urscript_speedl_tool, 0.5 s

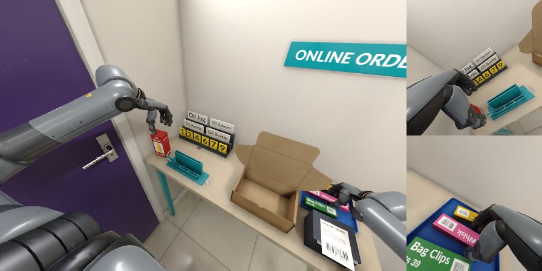R 575 585 309, -12 98 13, 58 -3 81, 45, tips 17 16 124, 26 77 125, 6 77 124, -15 78 121. L -167 298 450, 0 100 0, -50 0 -87, 55, tips 17 -11 124, 27 -83 125, 6 -82 125, -16 -83 121. Base. Camera 612, 0 60 80, 100 0 0

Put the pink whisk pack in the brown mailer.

speedl(in_tool([0.000, 0.000, 0.000, 0.00, 0.00, 0.00]), a=5) # right
rq_move(174) # right
set_thumb([0.000, 0.014, 0.000]) # right
set_index([-0.002, -0.019, 0.000]) # right
set_middle([0.000, -0.014, -0.001]) # right
set_ring([0.001, -0.016, 0.000]) # right
speedl(in_tool([0.000, 0.000, 0.000, 0.00, 0.00, 0.00]), a=5) # left
rq_move(109) # left
set_thumb([0.000, 0.000, 0.000]) # left
set_index([0.000, 0.000, 0.000]) # left
set_middle([0.000, 0.000, 0.000]) # left
set_ring([0.000, 0.000, 0.000]) # left
set_base([0.000, 0.000, 0.000])
